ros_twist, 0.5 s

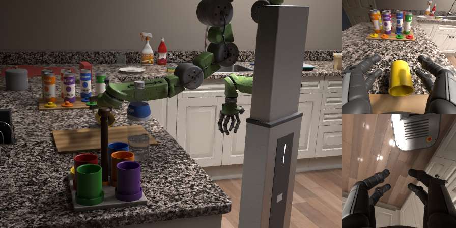R 246 -200 809, 0 0 -100, 12 99 0, 40, tips 18 -28 147, 18 28 146, -18 28 146, -18 -28 146. L 453 453 1016, 82 -44 -36, -47 -88 0, 81, tips 19 48 147, 18 -48 147, -18 -48 147, -18 48 147. Base. Camera -974 1593 1471, 65 -71 -26, -73 -68 3

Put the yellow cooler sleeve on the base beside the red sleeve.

right_twist: {linear: {x: 0.000, y: 0.000, z: 0.000}, angular: {x: 0.00, y: 0.00, z: 0.00}}
right_gripper: {position: 0.040}
right_thumb: {thumb_x: 0.000, thumb_y: 0.000, thumb_z: 0.000}
right_index: {index_x: 0.000, index_y: 0.000, index_z: 0.000}
right_middle: {middle_x: 0.000, middle_y: 0.000, middle_z: 0.000}
right_ring: {ring_x: 0.000, ring_y: 0.000, ring_z: 0.000}
left_twist: {linear: {x: -0.010, y: -0.012, z: -0.062}, angular: {x: 0.01, y: -0.01, z: 0.11}}
left_gripper: {position: 0.081}
left_thumb: {thumb_x: 0.000, thumb_y: 0.000, thumb_z: 0.000}
left_index: {index_x: 0.000, index_y: 0.000, index_z: 0.000}
left_middle: {middle_x: 0.000, middle_y: 0.000, middle_z: 0.000}
left_ring: {ring_x: 0.000, ring_y: 0.000, ring_z: 0.000}
cmd_vel: {linear: {x: 0.000, y: 0.000}, angular: {z: 0.000}}
